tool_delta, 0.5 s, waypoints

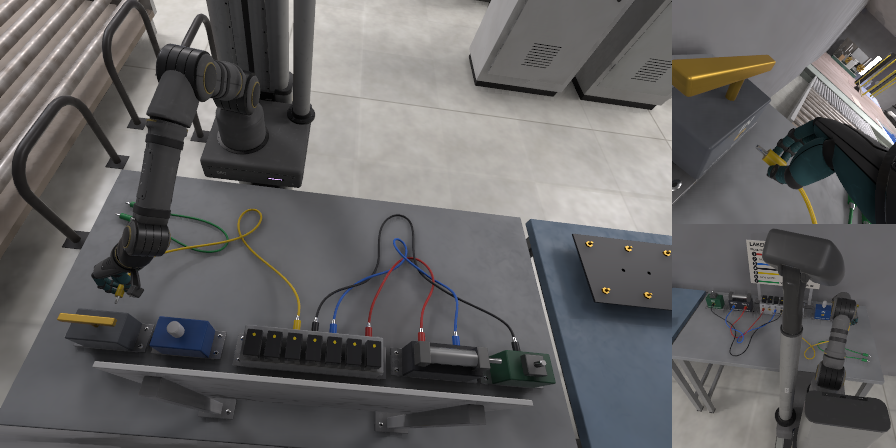R -389 769 272, -1 99 -13, -100 0 7, 10, tips 13 28 104, 21 51 105, 6 51 105. Base. Camera 825, 9 85 52, 99 -11 0

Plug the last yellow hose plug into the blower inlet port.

R526499506500501500490t502519493i498490496m499492496 B500500500
